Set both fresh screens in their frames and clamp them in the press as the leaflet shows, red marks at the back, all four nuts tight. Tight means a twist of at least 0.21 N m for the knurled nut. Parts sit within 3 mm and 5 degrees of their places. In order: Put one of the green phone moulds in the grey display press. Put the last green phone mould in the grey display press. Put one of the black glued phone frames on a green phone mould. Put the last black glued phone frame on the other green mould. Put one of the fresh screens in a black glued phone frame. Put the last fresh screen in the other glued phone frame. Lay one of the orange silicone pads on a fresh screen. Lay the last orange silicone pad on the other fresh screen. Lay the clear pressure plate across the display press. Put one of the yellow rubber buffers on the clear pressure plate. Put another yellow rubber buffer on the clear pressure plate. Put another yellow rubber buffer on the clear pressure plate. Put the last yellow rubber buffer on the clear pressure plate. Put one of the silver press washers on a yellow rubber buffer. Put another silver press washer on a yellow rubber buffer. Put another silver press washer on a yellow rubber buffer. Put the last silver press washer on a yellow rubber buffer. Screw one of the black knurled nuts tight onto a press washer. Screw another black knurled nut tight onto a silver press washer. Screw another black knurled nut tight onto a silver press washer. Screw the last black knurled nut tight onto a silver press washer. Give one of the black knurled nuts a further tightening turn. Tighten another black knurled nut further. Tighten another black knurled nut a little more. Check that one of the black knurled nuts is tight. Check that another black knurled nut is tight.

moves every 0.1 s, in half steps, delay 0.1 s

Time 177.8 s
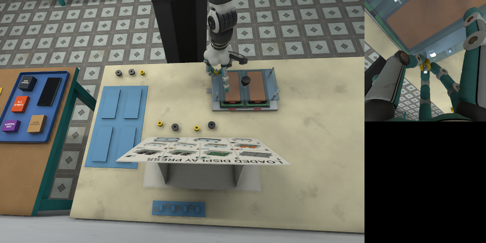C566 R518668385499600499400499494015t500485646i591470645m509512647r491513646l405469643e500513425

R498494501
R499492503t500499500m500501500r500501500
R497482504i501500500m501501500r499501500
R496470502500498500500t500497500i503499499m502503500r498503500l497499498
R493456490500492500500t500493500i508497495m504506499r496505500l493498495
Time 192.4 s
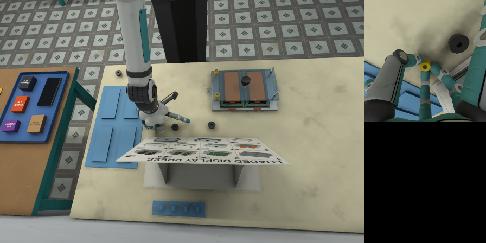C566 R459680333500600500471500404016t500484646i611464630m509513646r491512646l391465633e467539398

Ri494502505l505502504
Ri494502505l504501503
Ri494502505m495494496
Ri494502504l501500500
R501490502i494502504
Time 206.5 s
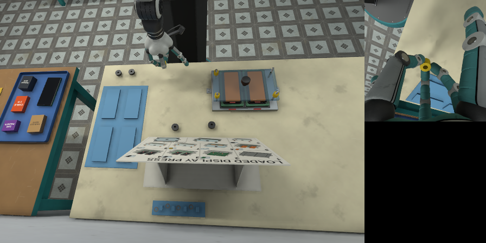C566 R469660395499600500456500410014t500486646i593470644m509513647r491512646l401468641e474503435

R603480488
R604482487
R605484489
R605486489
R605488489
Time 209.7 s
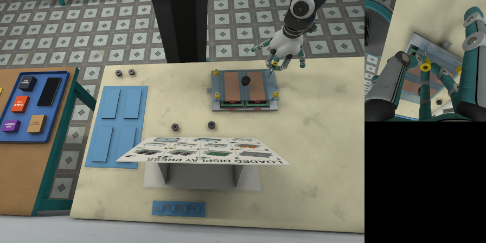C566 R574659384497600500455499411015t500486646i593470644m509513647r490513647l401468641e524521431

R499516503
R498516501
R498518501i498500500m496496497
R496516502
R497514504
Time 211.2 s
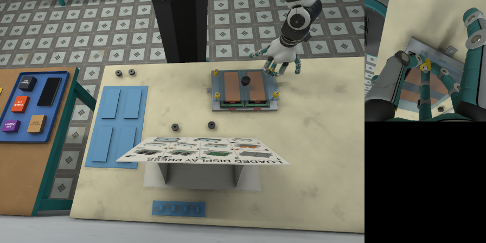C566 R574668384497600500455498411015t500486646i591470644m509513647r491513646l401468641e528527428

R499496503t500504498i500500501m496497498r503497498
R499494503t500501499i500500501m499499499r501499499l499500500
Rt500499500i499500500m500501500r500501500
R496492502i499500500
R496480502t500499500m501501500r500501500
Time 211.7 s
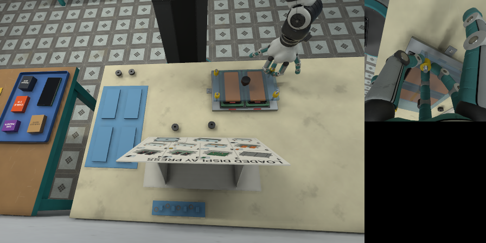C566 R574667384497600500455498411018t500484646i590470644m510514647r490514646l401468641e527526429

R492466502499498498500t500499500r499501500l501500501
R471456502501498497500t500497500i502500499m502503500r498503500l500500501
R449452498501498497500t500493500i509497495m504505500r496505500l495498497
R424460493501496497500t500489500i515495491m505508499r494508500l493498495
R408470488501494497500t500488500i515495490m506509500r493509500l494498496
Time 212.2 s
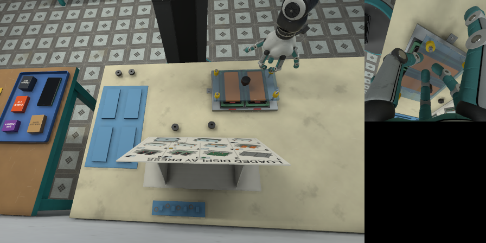C566 R564657383499600500457500410030t500477646i598468640m514519647r487519646l398467639e518517432

R398478484499494498500t500488500i513496491m507509500r492510500l490497492
R398482482500494500500t500489500i508498493m507509500r492510500l492497493
R398486482501494502500t500489500i505498495m507510500r492510500
R399488481499494503500t500489500i503499497m507510500r493510500l497499497
R399490481498492501500t500489500m507510500r493510500
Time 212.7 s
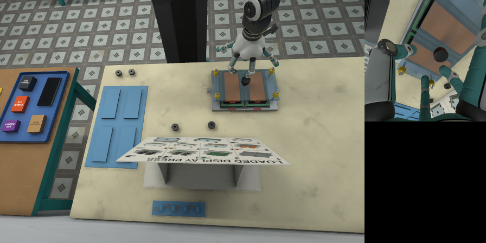C566 R536653378500600500463500407065t500459646i611464630m524533646r476533646l388464630e503510431

R398492479500492500500t500489500m507510500r493510500l499500499
R397496478501494502500t500489500m507510500r493510500l497499497
R397498478501494502500t500489500m507509500r493510500
R399502477500492500500r496506500
R400504474498492501500m503504500
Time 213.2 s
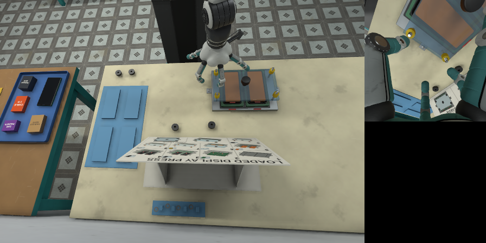C566 R509652371501600501469501405099t500443647i613463629m533546647r466547646l388464630e491508429

R400506474499494503500
R400508474501492502500
R400510474500492500500
R400510474498492501500
R400508474498492501500
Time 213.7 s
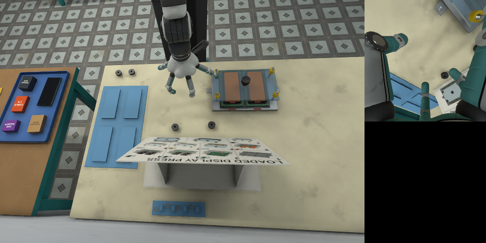C566 R482655363501600501477501403101t500442647i613463629m535548647r466547646l388464630e479510423

R402508473499492503500
R400508474499494503500
R399508472498494501500
R400506474498494501500
R400506474501494502500
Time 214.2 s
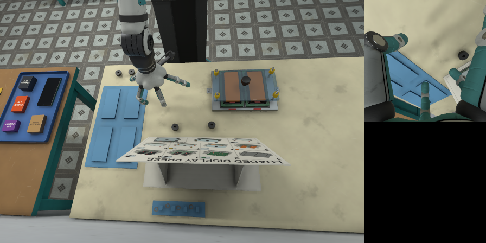C566 R455657355501600500483500401101t500442647i613463629m535548647r466547646l388464630e466515418

R401506471503494501500
R401508471504494500500
R402508473506494499500
R402508473510496497500
R406508473512496496500
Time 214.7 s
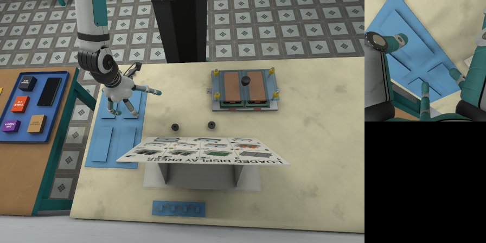C566 R428660347502600506489506401101t500441647i613463629m535548647r466547646l388464630e452526411

R412508475512496496500
R429506481510498497500
R450504486506500499500
R474500494503500501500
hold
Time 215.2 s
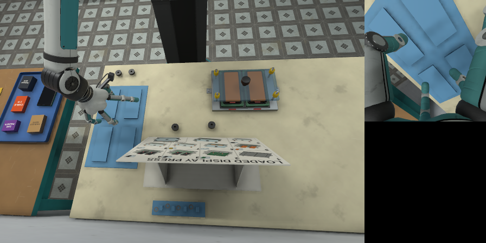C566 R411662342505599514491515402101t500441647i613463629m535548647r466547646l388464630e443538406

R501498502500500500500
hold
hold
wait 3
R503498501
hold
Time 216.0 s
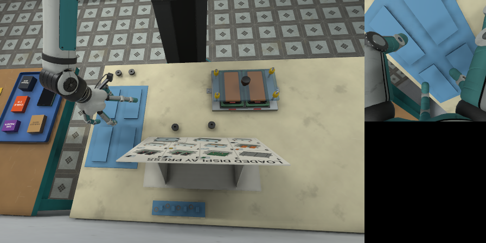C566 R411662342505599514491515402101t500441647i613463629m535548647r466547646l388464630e443538406

hold
hold
B502500500
B509500500
B519500500
B528500500
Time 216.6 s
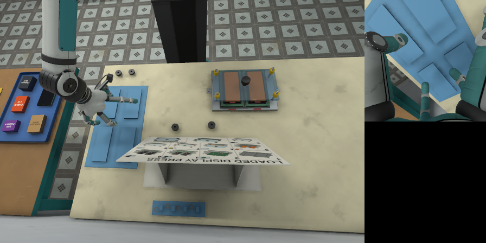C566 R411661337505599514491515401101t500441647i613463629m535548647r466547646l388464630e443538402

B535500501
B541501501
B544501500
B544500500
B542500501
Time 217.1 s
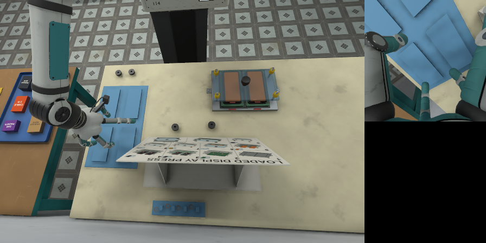C566 R411662315505599514491515402101t500441647i613463629m535548647r466547646l388464630e443538380

B539500501
B533500500
B525501500
B516501500
hold
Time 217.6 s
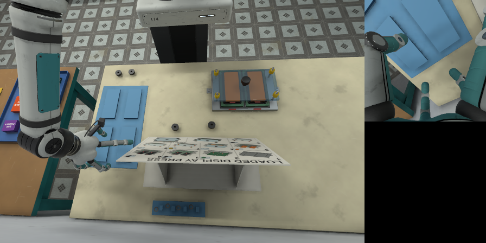C566 R411662299505599514491515402101t500441647i613463629m535548647r466547646l388464630e443537364

hold
hold
hold
hold
hold
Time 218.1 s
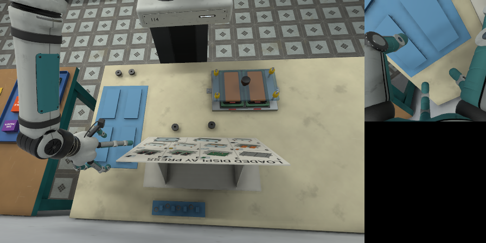C566 R411662300505599514491515402101t500441647i613463629m535548647r466547646l388464630e443538364

hold
hold
R503504485
R505510463
R508518443
R514522433
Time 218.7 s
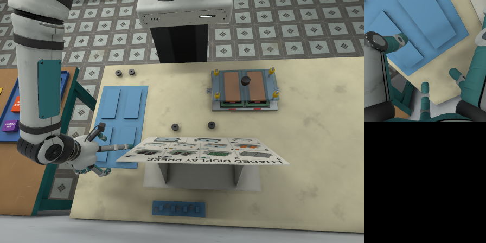C566 R412663294505599515491515402101t500441647i613463629m535548647r466547646l388464630e443544360

R519524429
R523524429
R530522432
R537518437
R550512449
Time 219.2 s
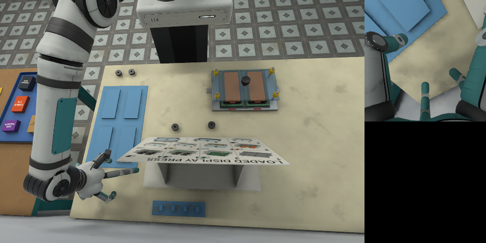C566 R418670274505599515491515402101t500441647i613463629m535548647r466547646l388464630e447566351

R562508463
R572502478
R578498488
R580496496
R577496500
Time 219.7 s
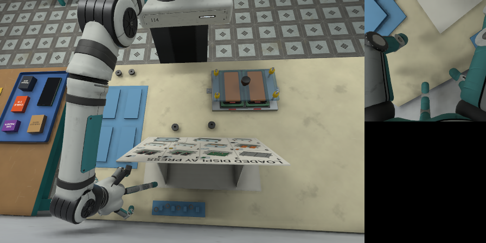C566 R437672266505599515491515402101t500441647i613463629m535548647r466547646l388464630e456567348

R572498503
R564500502
R555504500
R546504501
R537506501
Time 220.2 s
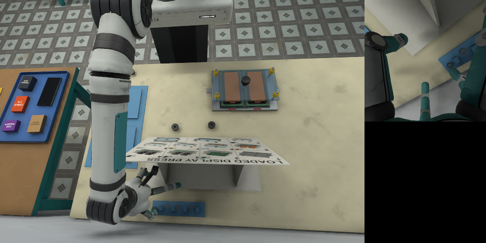C566 R454672266505599514491515402101t500441647i613463629m535548647r466547646l388464630e465564347

R529506498
R520506499
R512504501
R505502502
hold
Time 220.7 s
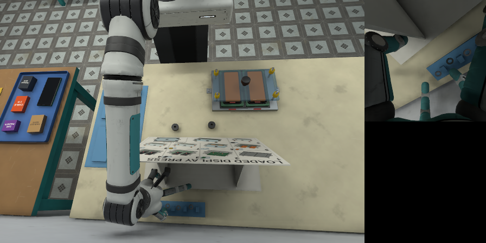C566 R461674265505599514491515402101t500441647i613463629m535548647r466547646l388464630e467565347

hold
R497498504
hold
R497502504
R496506505
R497508504
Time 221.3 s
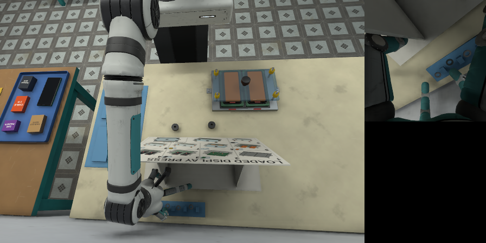C566 R460675266505599514491515401101t500441647i613463629m535548647r466547646l388464630e467565347

R499508503
R499506503
R499504503500502500500
R497500504500504500500
R496498505500506500500
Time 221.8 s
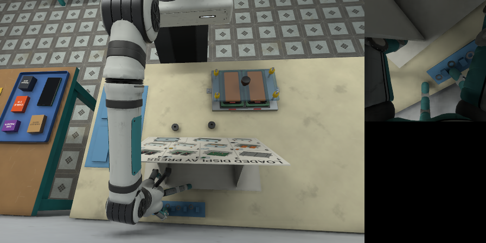C566 R460677266505599515490515402101t500441647i613463629m535548647r466547646l388464630e467567346

R496498505500508500500
R496498505501508502500
R493496504503510501500
R491496505502510499500
R487498505502510499500
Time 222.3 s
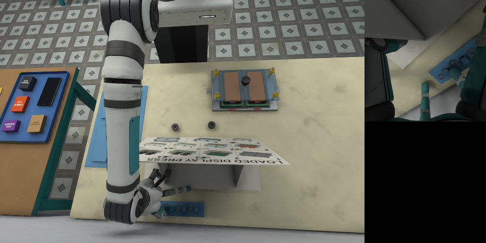C566 R459677267506599515481516403102t500441647i613463629m535548647r466547646l388464630e466567346

R487496505502510499500
R490498503502506499500
hold
hold
hold
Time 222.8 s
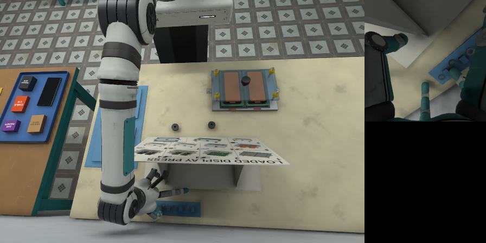C566 R457677267507598516477517404102t500441647i613463629m535548647r466547646l388464630e464568346

hold
Rm499500500
R498498505
hold
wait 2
R490498503502504499500
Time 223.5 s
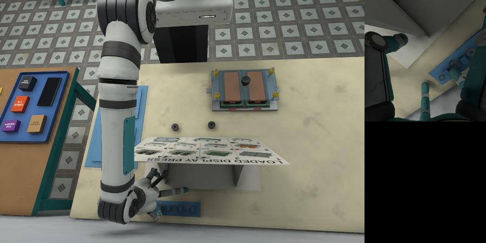C566 R457677267507598516477517404102t500441647i613463629m535548647r466547646l388464630e464567346

R481498503502508499500
R475500504501506497500
R472498503501504497500
R470498503
R468500504500498500500
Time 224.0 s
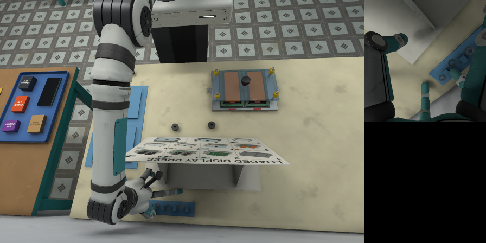C566 R451677267510598517473519406102t500441647i613463629m535548647r466547646l388464630e461570347

R465500503497494499500
R462500505497494499500m498500500
R460500506497492499500
R459500504496490502500
R458500506496490502500
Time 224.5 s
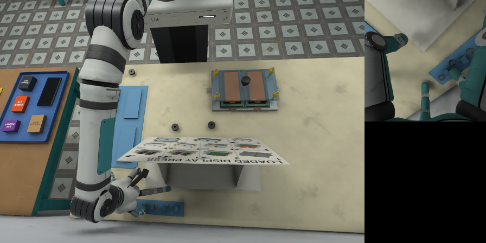C566 R440677268509598515480517403101t500441647i613463629m535548646r466547646l388464630e456571348

R457500509496492502500
R457498509496492502500
R456498512499494503500
R456498515499494503500
R458498515
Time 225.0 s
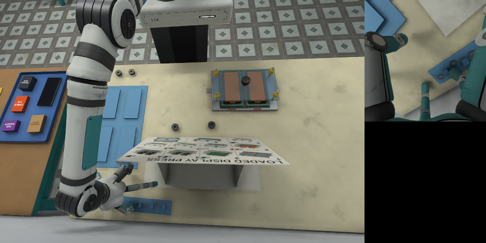C566 R429678270506599514487514402101t500441647i613463629m535548646r466547646l388464630e451570349

R458498520501496502500
R458498523
R459496524501498502500
R459498524
R460498523500498500500
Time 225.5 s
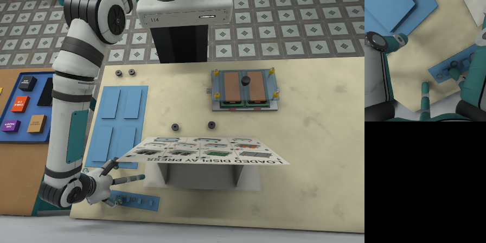C566 R416678276505599514490515402101t500441647i613463629m534548646r466547646l388464630e445568351

R462498522
R464498522
R466498521m500499500
R469498519
R471498518
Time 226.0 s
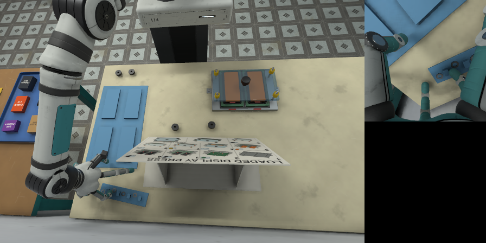C566 R407678280505599514490515402101t500441647i613463629m535548646r466547646l388464630e441566353

R474498519
R477498517
R482498512
R485498510
R490498510
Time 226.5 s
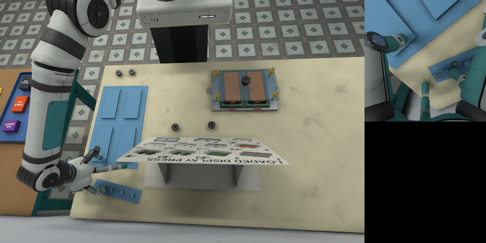C566 R401678284505599514490515402101t500441647i613463629m535548646r466547646l388464630e437566355

R491498509
R496494505
R501490502
R504484500
R503478501
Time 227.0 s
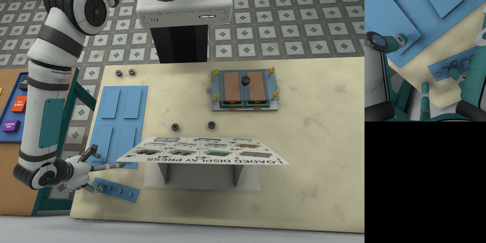C566 R400675284505599514490515402101t500441647i613463629m534547646r466547646l388464630e437564355

R503482501
hold
hold
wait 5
Rt500498501m501502501r499502501
Rt500490502m506508502r494508502
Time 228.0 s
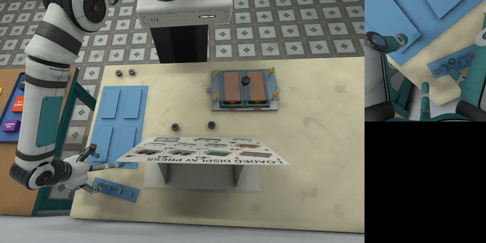C566 R400674284505599514490515402102t500441647i613463629m535548647r466548646l388464630e437563356

Rt500481502m512517502r488516502
Rt500477500m513518500r484521500
Rt500480499m513518498r487517499
Rt500487498r492511498
Rt500492498
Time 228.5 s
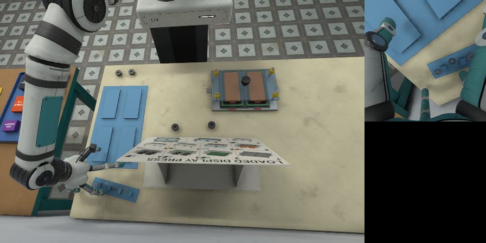C566 R400674284505599514490515402158t500412648i613463629m552571647r448572647l388464630e437563356

Rt500497499
Rt500499500
Rt500509500m498497500r502497500l499500499
R502496499t500513500m496494500r504494500
R501494497498502501500m494492500r506492500
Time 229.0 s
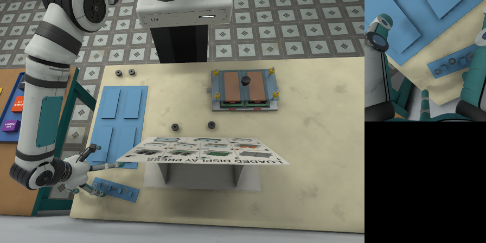C566 R401674284505599514490515402150t500420647i613463629m550569647r450568647l389464631e437563356

R500496496496502502500t500508500m494492500r506492500
R500496496496502502500t500506500m494491500r506492500l498499498
R502498495496504502500t500505500m494491500r506492500
R501500493496506502500t500505500m494491500r506492500
R500500491496506502500t500505500m493491500r506492500
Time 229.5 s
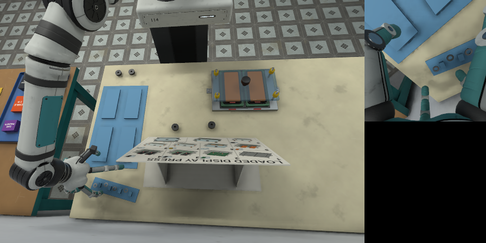C566 R400674282504599511486512402126t500428647i613463629m541557647r458557647l388464630e438563356

R502500490495506503500t500506500m493491500r506492500
R502502490495506503500t500507500m493491500r506492500
R501502488495506503500t500507500m493491500r506491500
R499502489495506503500t500508500m493491500r507491500
R499502489495506503500t500508500m493491500r507491500
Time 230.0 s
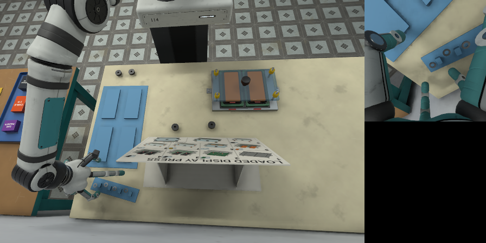C566 R400675278502600507480507402098t500438647i613463629m531543647r467545647l388464630e438564355

R499502489495506503500t500508499m493491497r507491499
R501502488495506503500t500508500m493490493r507491495
R500502491496506500500t500509500m493490490r507490492
R501504493496506500500t500510500m494491488r506491489
R499504494496504502500t500511496m494492492r506492490
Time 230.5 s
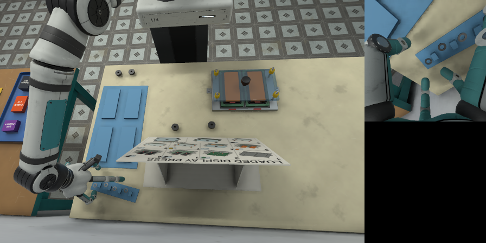C566 R400676275501600503475503403064t500452647i613463629m520528637r478530639l388464630e438565355

R500504496496504502500t500511492m494492496r506492494
R501504497t500511489m494492499r506491497
R501504497498502501500t500510490m497495500r506492499
R501504497498502501500t500510493m497495499r504495499
R502502499t500509497m498497500r503496500
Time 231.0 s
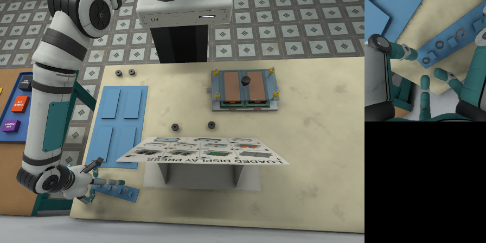C566 R400678273500600501472501404035t500469634i613463629m514519633r486519633l388464630e439567354

Rt500507499r502497500
Rt500506500r501498500
Rt500505500
Rt500502499m499499499r501499499
R499504503t500501500r500500499
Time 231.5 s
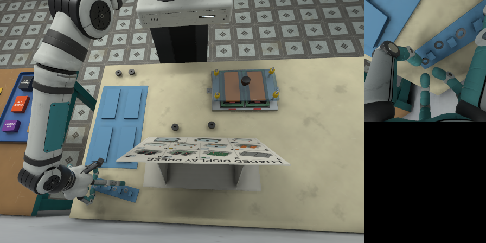C566 R400678273500600501472501404025t500479633i613463629m512517633r488516633l388464630e439567354

R499514503t500501500
R501520502
R501518502
R501512502t500501500
R501506502
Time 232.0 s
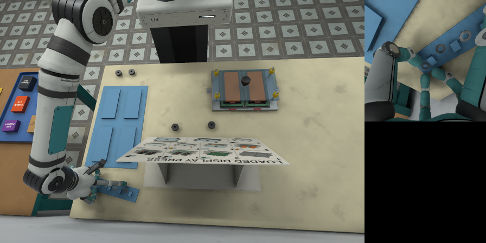C566 R400683273500600501472501404024t500480632i613463629m512516632r488516632l388464630e438571354

R501502502
R501500502
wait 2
Rt500501500m499499500r501499500
Rt500505500m497496500r503496500
Rr505494500
Rt500505500r503496500
